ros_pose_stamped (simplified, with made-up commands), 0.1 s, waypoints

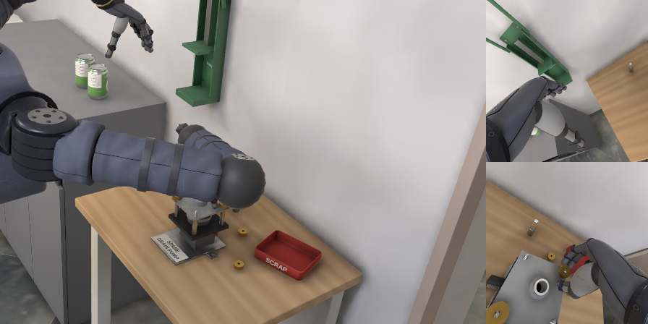R 535 -178 131, 0 1 -100, 98 -21 -1, 28, tips 15 25 124, 23 68 125, 6 68 125, -10 40 66, -22 40 58. L 478 181 403, 0 0 -100, -100 0 0, 96, tips 15 12 123, 21 -106 124, 4 -106 125, -13 -107 122, -28 -104 102. Camera -303 -1082 958, 61 62 -50, 76 -64 12
right_pose: {position: {x: 0.5348, y: -0.1780, z: 0.1306}, orientation: {x: -0.777, y: -0.630, z: -0.002, w: 0.005}}
right_gripper: {position: 0.0279}
right_thumb: {thumb_x: 0.0147, thumb_y: 0.0251, thumb_z: 0.1239}
right_index: {index_x: 0.0235, index_y: 0.0682, index_z: 0.1250}
right_middle: {middle_x: 0.0059, middle_y: 0.0679, middle_z: 0.1250}
right_ring: {ring_x: -0.0097, ring_y: 0.0403, ring_z: 0.0658}
right_little: {little_x: -0.0217, little_y: 0.0399, little_z: 0.0584}
left_pose: {position: {x: 0.4781, y: 0.1810, z: 0.4031}, orientation: {x: 0.707, y: -0.707, z: 0.000, w: 0.000}}
left_gripper: {position: 0.0960}
left_thumb: {thumb_x: 0.0151, thumb_y: 0.0120, thumb_z: 0.1231}
left_index: {index_x: 0.0211, index_y: -0.1057, index_z: 0.1242}
left_middle: {middle_x: 0.0040, middle_y: -0.1062, middle_z: 0.1253}
left_ring: {ring_x: -0.0125, ring_y: -0.1069, ring_z: 0.1215}
left_little: {little_x: -0.0281, little_y: -0.1044, little_z: 0.1022}

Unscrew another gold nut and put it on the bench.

right_pose: {position: {x: 0.5347, y: -0.1781, z: 0.1306}, orientation: {x: -0.967, y: -0.254, z: 0.001, w: 0.001}}
right_gripper: {position: 0.0282}
right_thumb: {thumb_x: 0.0152, thumb_y: 0.0254, thumb_z: 0.1240}
right_index: {index_x: 0.0235, index_y: 0.0684, index_z: 0.1251}
right_middle: {middle_x: 0.0058, middle_y: 0.0672, middle_z: 0.1251}
right_little: {little_x: -0.0216, little_y: 0.0398, little_z: 0.0584}
left_pose: {position: {x: 0.4788, y: 0.1807, z: 0.4034}, orientation: {x: 0.707, y: -0.707, z: 0.000, w: 0.000}}
